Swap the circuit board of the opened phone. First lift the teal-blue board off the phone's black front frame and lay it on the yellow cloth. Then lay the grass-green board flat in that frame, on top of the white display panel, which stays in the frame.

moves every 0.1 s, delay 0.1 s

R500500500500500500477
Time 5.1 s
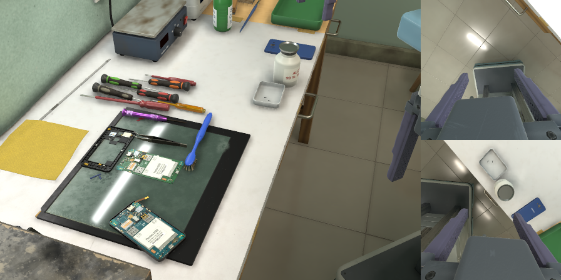C541 R549610477500600500457500590080e585490448 L557602341500600500457500590080e614492345

R497500496500501501500
R493500491500502501500
R485500481500504503500
R476501470501507505500
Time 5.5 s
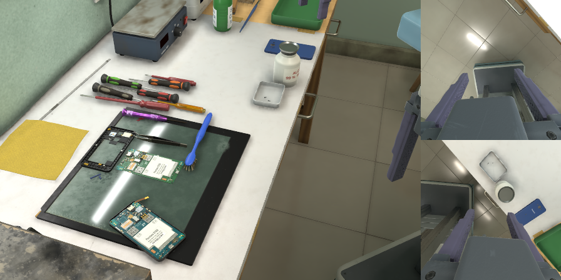C541 R548610476499600500458500591057e585490447 L557602341500600500457500590080e614492345

R467501459501510507500
R461501450501513510500
R457501444501516512500
R455501442501518513500
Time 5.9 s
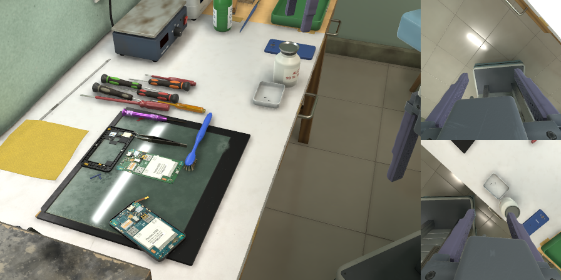C541 R537610463491600502469495595057e584489443 L557602341500600500457500590080e614492345

R457501444501518513500
R460501449501517512500
R464501454501516512500
R467501458501515511500
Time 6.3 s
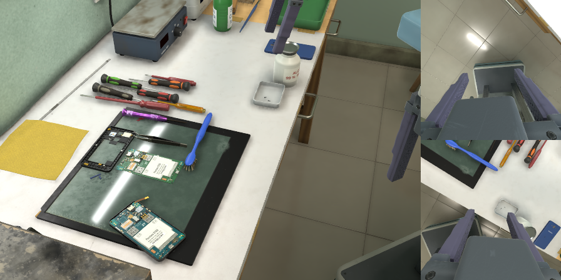C541 R524611445479597507489490599057e581489435 L557602341500600500457500590080e614492345

R469501460501515511500
R470501461500514511500
R469501460500515511500
R468500459500516512500
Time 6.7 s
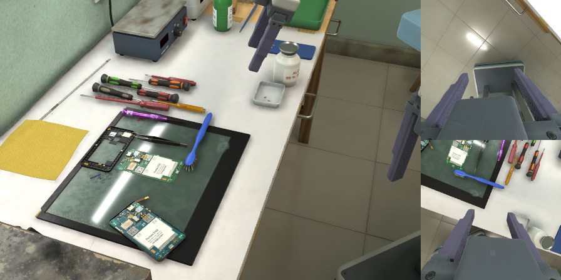C541 R514611432469594513506489599057e577491429 L557602341500600500457500590080e614492345

R465500456501517513500
R461501451501519514500
R457501447502520515500
R455501444502520515500
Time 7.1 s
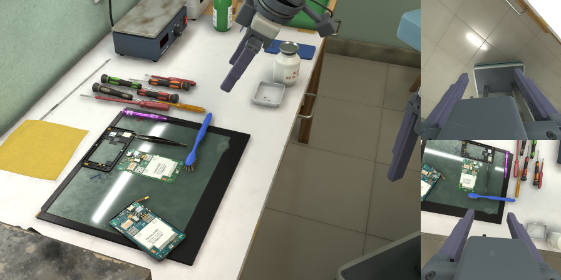C541 R503611417459589521526489596057e570494419 L557602341500600500457500590080e614492345

R455501444501520515500
R456502443501519514500
R456503443501518513500
R456504443501516512500
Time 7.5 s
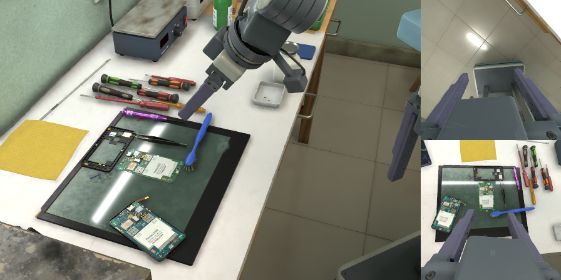C541 R489612398452581533548494587057e562503405 L557602341500600500457500590080e614492345

R458504446501513510500
R461505450501510508500
R467506458501507506500
R475507468
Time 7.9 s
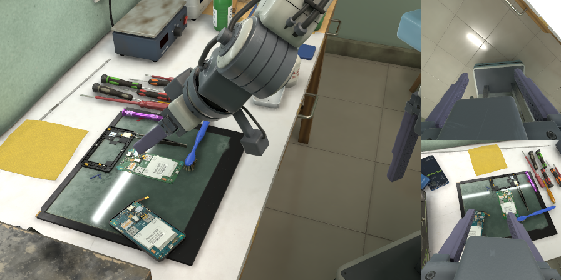C541 R475613381449575541562499579057e554518391 L557602341500600500457500590080e614492345

R484506479
hold
hold
hold
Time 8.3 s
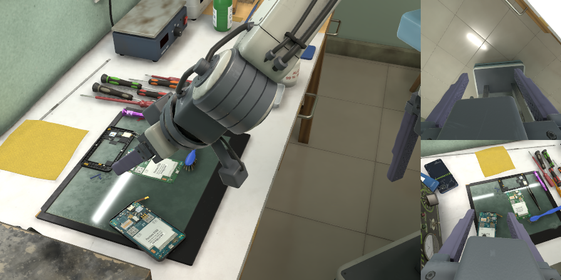C541 R470615374448574543563500577057e551527385 L557602341500600500457500590080e614492345

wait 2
R500501500 L500501500
R500506500e500506500 L500506500e500506500
R500514500e500514500 L500513500e500514500
R500523500e500522500 L500522500e500522500
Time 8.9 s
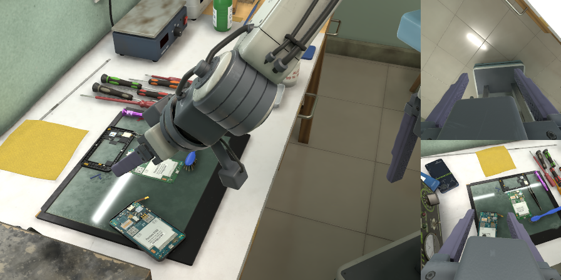C541 R470616373448574542563500578057e551528385 L557603341500600500457500590080e613492345

R500530500e499528500 L500529500e498527500
R500532500e498530499 L500532500e497529500
R500531500e499529500 L500531500e498528500
R500528500e499528500 L500529500e499527500
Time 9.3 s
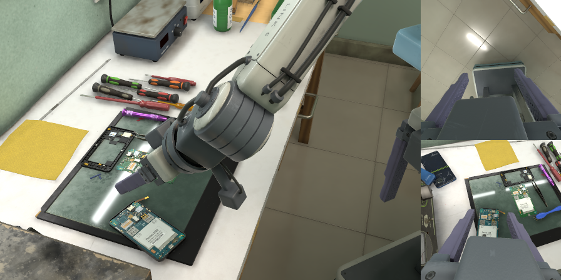C541 R470626373448574542563500578057e550536385 L557613341500600500457500590080e613500345

R500527500e500527500 L500527500e500527500
R500526500e500527501 L500527500e501527500
R500527500e500527501 L500527500e501528500
R500527500e500527501 L500527500e501528500
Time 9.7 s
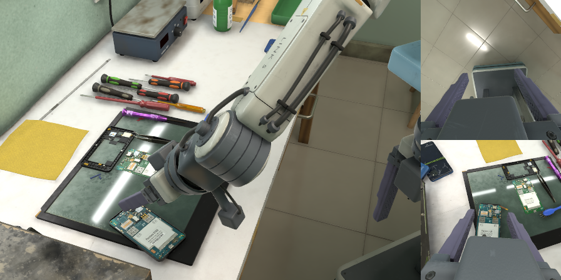C541 R470635373448574542563500578057e550545385 L557622341500600500457500590080e612509345

R500527500e500528501 L500527500e501528500
R500528500e500528501 L500528500e501528500
R500525500e501526501 L500525500e502527500
R500519500e501522502 L500519500e504524500
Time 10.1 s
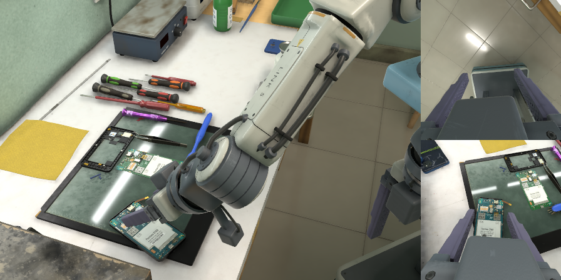C541 R470644373448574542563500578057e550554385 L557631341500600500457500590080e613518345

hold
R500504500
hold
hold
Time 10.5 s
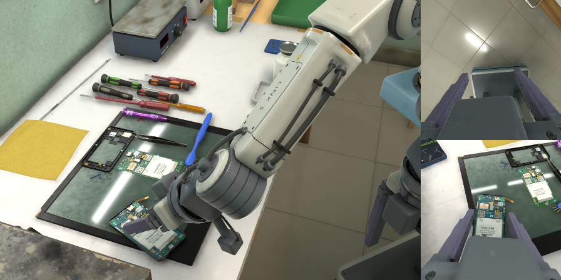C541 R470647373448574542563500578057e551560385 L557634341500600500457500590080e614524345

hold
R500507500
R500512500499500500500
R500516500
R500515500
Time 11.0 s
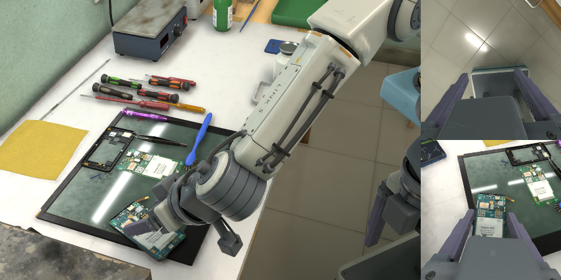C541 R470649373448574542563500578057e550561385 L557634341500600500457500590080e614524345

R500512500
R500509499
R500506499
hold
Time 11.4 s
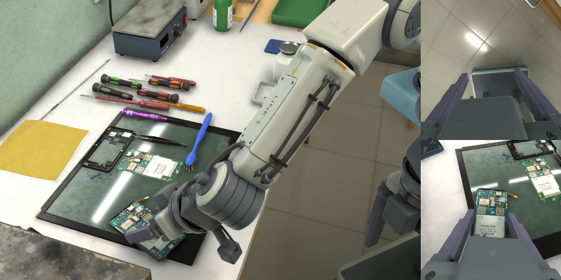C541 R470653373448574542563500578057e549563384 L557635341500600500457500590080e614524345

R500503500
L500501500
R500503500500500499497
hold
R500503500500500500497
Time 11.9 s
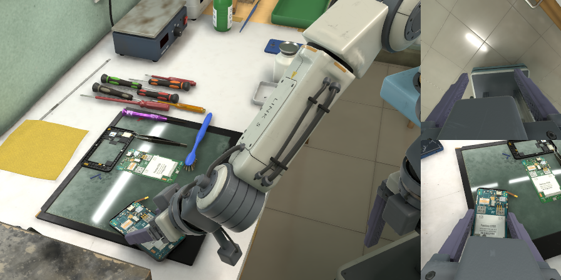C541 R470654373448574542563500578055e549563384 L557635341500600500457500590080e614524345

hold
hold
hold
hold
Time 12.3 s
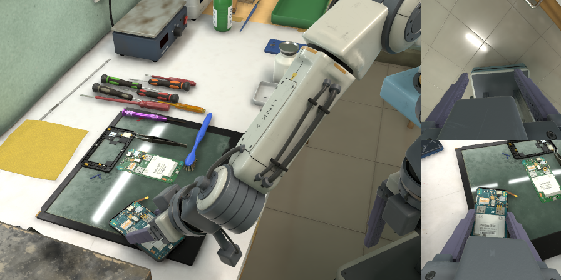C541 R470654373448574543563500578054e549564384 L557635341500600500457500590080e614524345

R500502500499500499500
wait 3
R500500500
R500498500
R499494501
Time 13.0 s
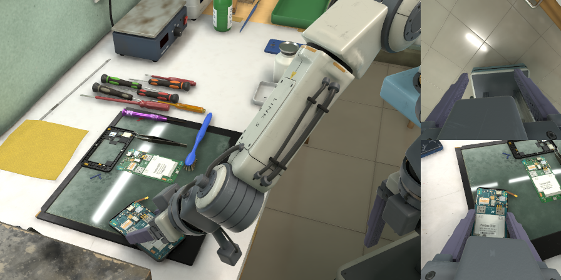C541 R470654373448574542563500578054e549563384 L557635341500600500457500590080e614524345

R497489504
R489483511
R481479520500499500500
R470478531500496500500
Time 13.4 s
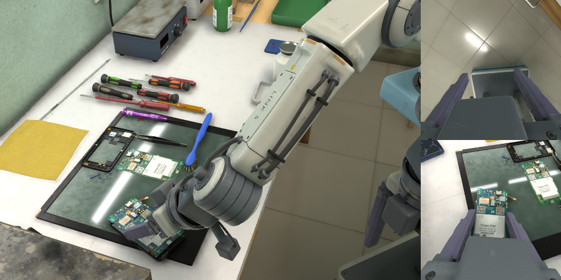C541 R469651374448575542563500578054e549562385 L557635341500600500457500590080e614524345

R462480539500492500500
R456486545500488500500
R454490547500486501500
R453494548500484501500
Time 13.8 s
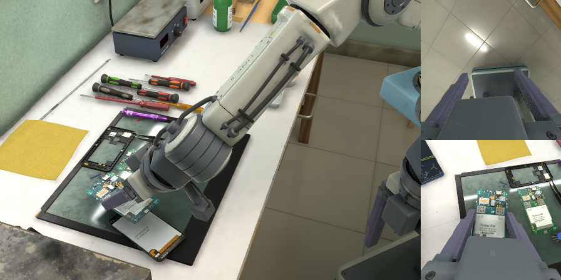C541 R458645385446575538558500582054e546559394 L557635341500600500457500590080e614524345

R454496548500483501500
R453499548500482500500
R453500548500482500500
R453502548500482500500
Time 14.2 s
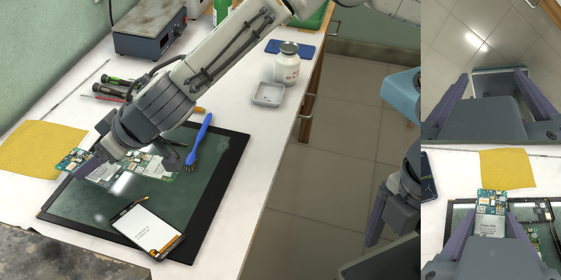C541 R442643401439575527541500591054e540558405 L557635341500600500457500590080e614524345

R453503548500483501500
R454505547500484501500
R455507546501485501500
R459510542501487501500
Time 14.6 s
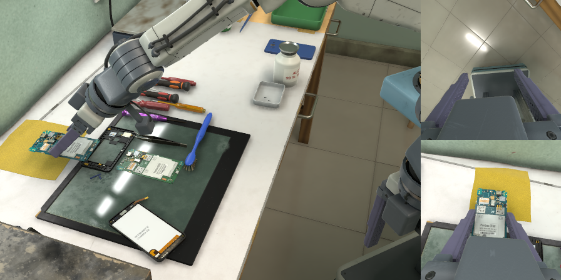C541 R427645416436575515524501597053e533565418 L557635341500600500457500590080e614524345

R465514536501490501500
R475516525
R485515516
R493511507
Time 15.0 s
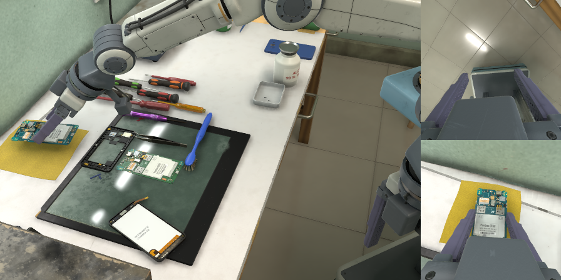C541 R414649428434575508512500599053e527580427 L557635341500600500457500590080e614524345

R497506503500499500500
hold
R500500500
hold
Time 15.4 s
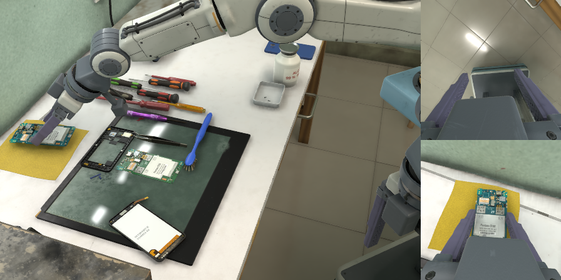C541 R412651430434574507510500599053e525585428 L557635341500600500457500590080e614524345

hold
R500503500
R500507500
R500510500
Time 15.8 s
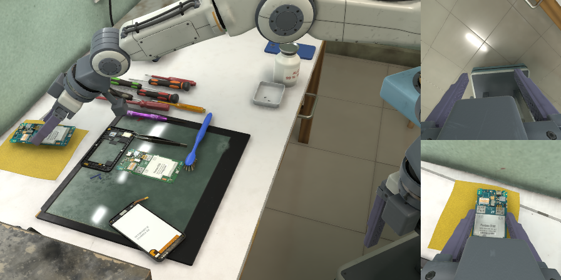C541 R412651430434574507510500599053e525585428 L557635341500600500457500590080e614524345

R500510500
R500508500
R500507500500500500504
hold
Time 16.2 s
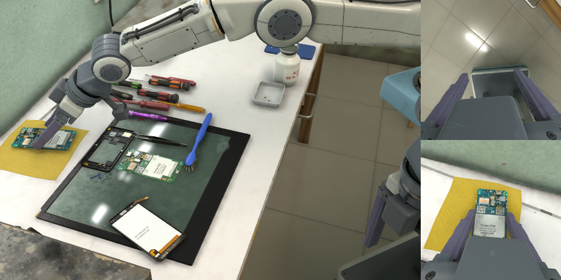C541 R412655430434574507510500599053e525587428 L557635341500600500457500590080e614524345

hold
hold
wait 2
R502494499
R506487497500500499500
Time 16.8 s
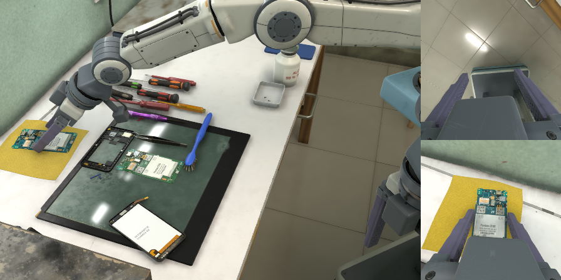C541 R412656430434574507510500599057e525587428 L557635341500600500457500590080e614524345

R519479493499501496500
R533476488498503492500
R547480483496505487500
R554485480495506481500
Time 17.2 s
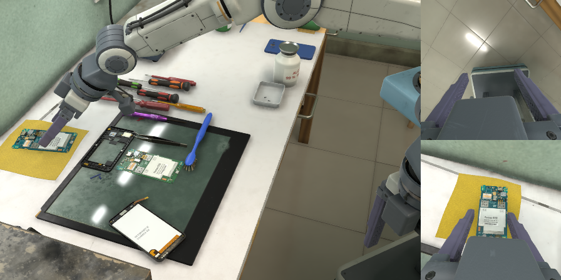C541 R419649427438578507512501599057e527578427 L557635341500600500457500590080e613524345

R556491480495507478500
R555494480494507476500
R554498481494507475500
R553500481494507475500
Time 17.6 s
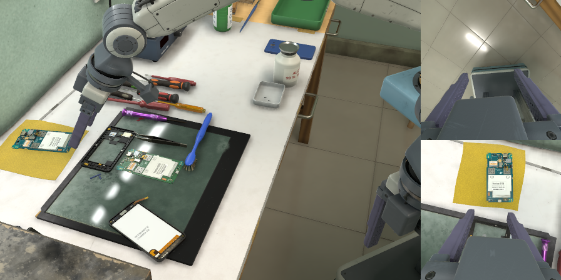C541 R437646422458590506520502598057e532565424 L557635341500600500457500590080e613524345

R554502480494507475500
R555503479494507476500
R556506480494507477500
R554509480495506480500
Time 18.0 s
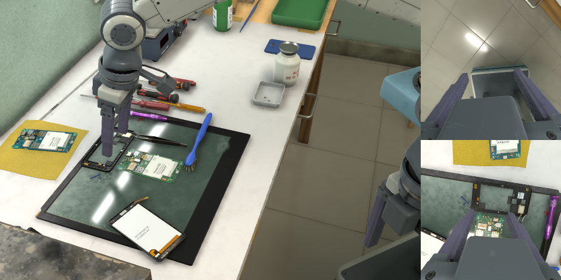C541 R454647416484599503528502596057e534562422 L557635341500600500457500590080e613524345

R543511484497504486500
R530512489498503492500
R516510495
hold
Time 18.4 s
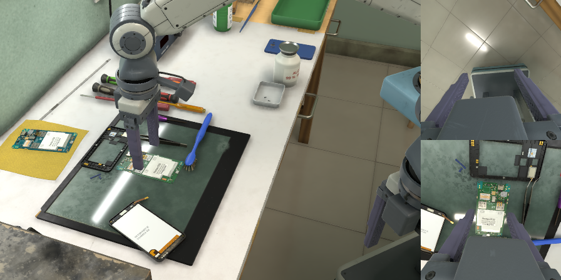C541 R468650411499600500533500594057e535559421 L557635341500600500457500590080e614524345

R502502499
hold
hold
R500504500
R500508500
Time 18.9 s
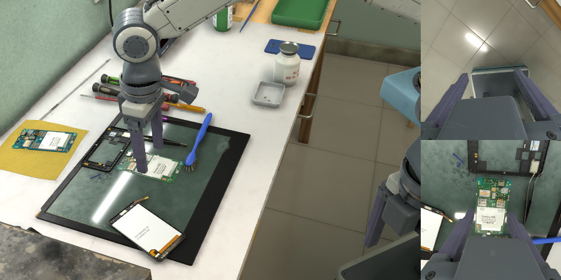C541 R469651411500600500533500594057e536559420 L557635341500600500457500590080e614524345

R500511500
R500511500
R500509500
R500507500
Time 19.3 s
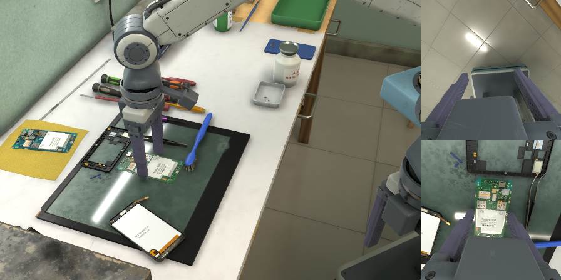C541 R469655411500600500533500594057e535560420 L557635341500600500457500590080e614524345

R500505500
hold
hold
R500501500500500500497
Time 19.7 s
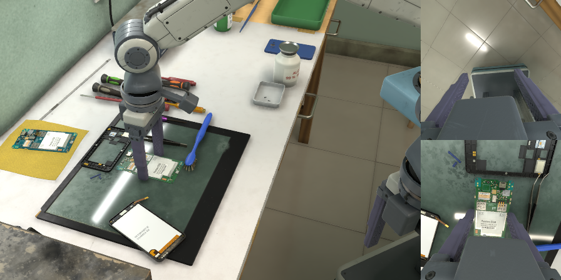C541 R469656411500600500533500594057e534561420 L557635341500600500457500590080e614524345

hold
R500501500500500500497
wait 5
R500496499
R499489497
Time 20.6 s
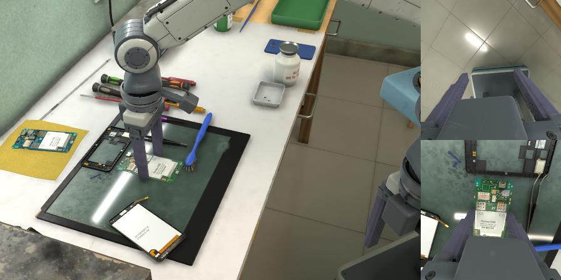C541 R469656411500600500533500594054e534561420 L557635341500600500457500590080e613524345

R497480488500502500500
R495474477501505500500
R496476459501511499500
R499481445502516498500
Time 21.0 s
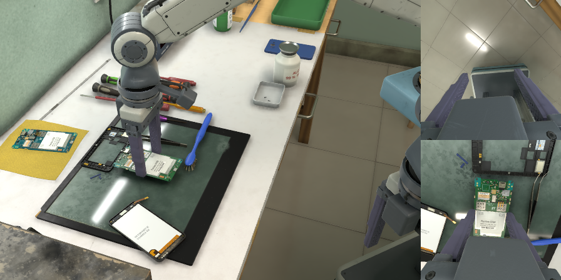C541 R468651408500600500535500594054e535560419 L557635341500600500457500590080e614524345

R504490434503520498500
R507497431503521498500
R509506435502518499500
R508512445501514499500
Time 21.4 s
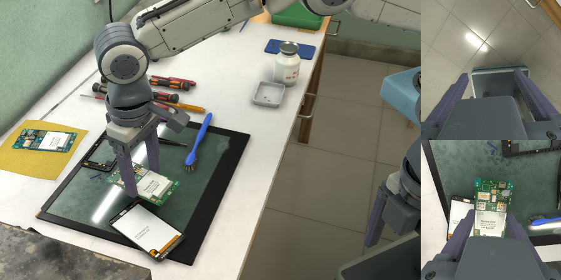C541 R469647388502600503553496585054e535565408 L557635341500600500457500590080e614524345

R505516461
R503517477500504500500
R501512490
R500507496
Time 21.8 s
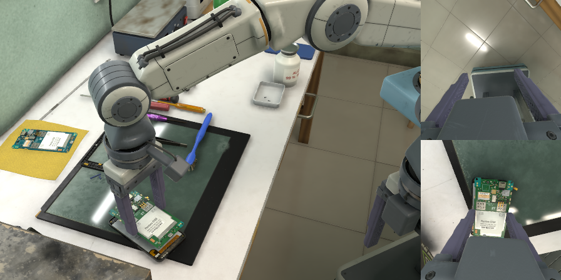C541 R471651373504600504563495578054e535573400 L557635341500600500457500590080e614524345

hold
hold
hold
hold
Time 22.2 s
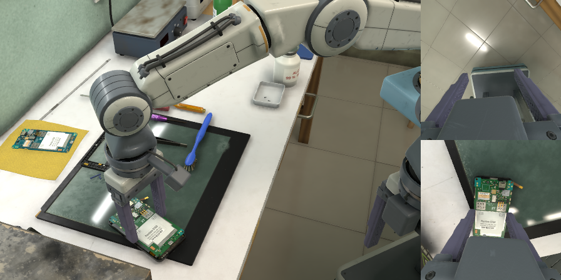C541 R471653372503600504563495577054e535574399 L557635340500600500457500590080e614524345

R500502501
R500504501
R500505501
R500505500
R500503499
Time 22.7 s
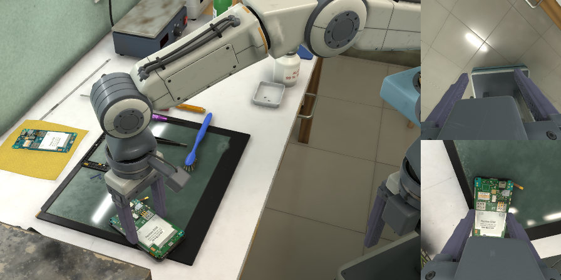C541 R471654373503600504563495577054e535574399 L557635341500600500457500590080e614524345

R499502498
R499501498499500501500
R499502499498500502500
R500501500497500503500
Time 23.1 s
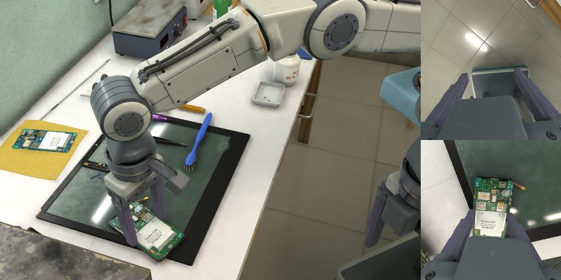C541 R471655372503600503563496577054e535575399 L557635341500600500457500590080e614524345

hold
R501501501498500501500
hold
hold
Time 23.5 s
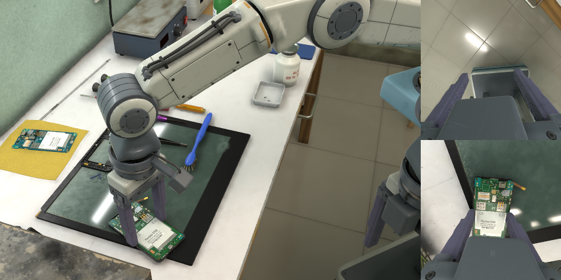C541 R471655372500600500563499578054e536571400 L557635341500600500457500590080e613524345

hold
R500500500500500500504
hold
hold
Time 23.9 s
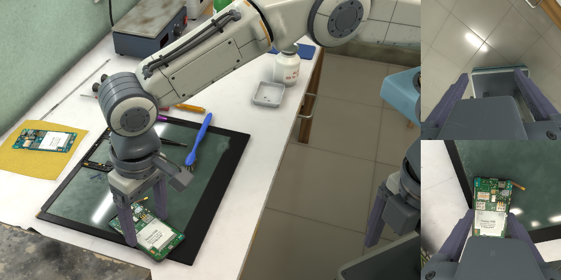C541 R471655372500600500563500578058e536571400 L557635341500600500457500590080e614524345

R500496500
R500490500500500500523
R500478502
R501468505
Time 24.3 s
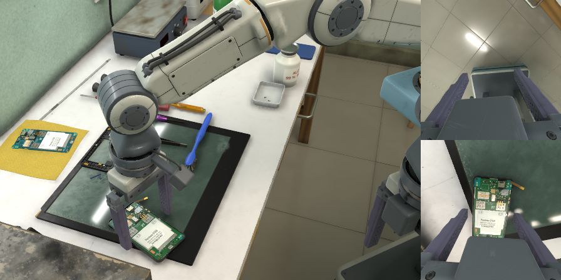C541 R471653372500600500563500578080e536570400 L557635341500600500457500590080e614524345

R503457511
R505451517
R506451520
R506456520
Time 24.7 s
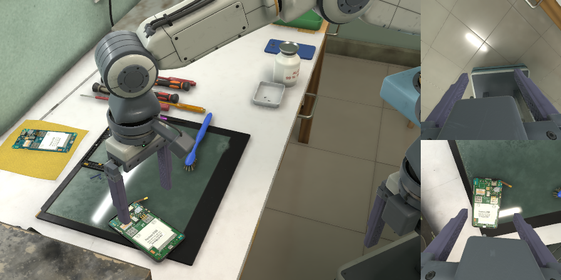C541 R472640376500600500563500578080e538563403 L557635341500600500457500590080e613524345

R505466516
R504475512
R502486507
hold
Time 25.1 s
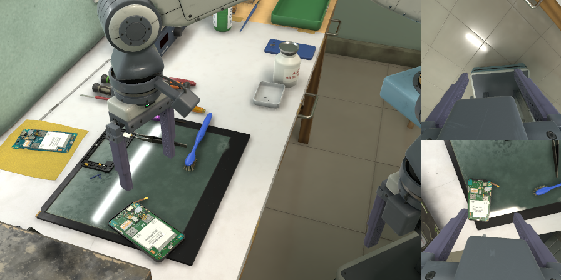C541 R473629381500600500563500578080e541556406 L557635341500600500457500590080e613524345

R500498501
hold
hold
hold
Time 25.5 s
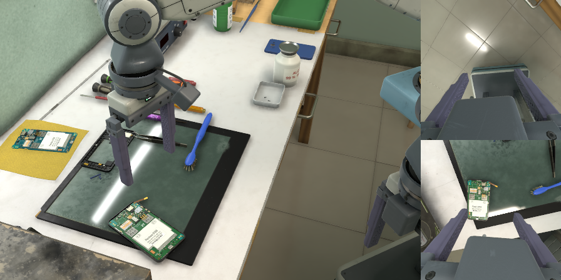C541 R473628382500600500563500578080e542555407 L557635341500600500457500590080e614524345

hold
hold
hold
hold
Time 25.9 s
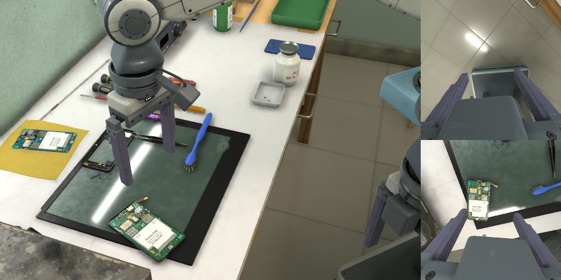C541 R473628382500600500563500578080e542555407 L557635341500600500457500590080e614524345

hold
hold
hold
hold
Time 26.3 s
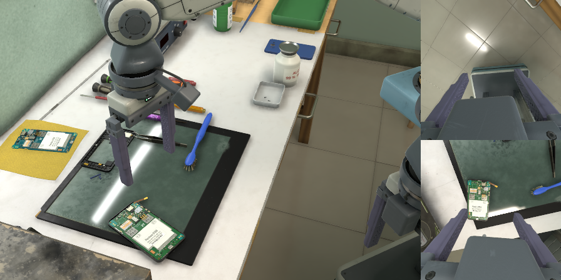C541 R473628382500600500563500578080e542555407 L557635341500600500457500590080e614524345

done
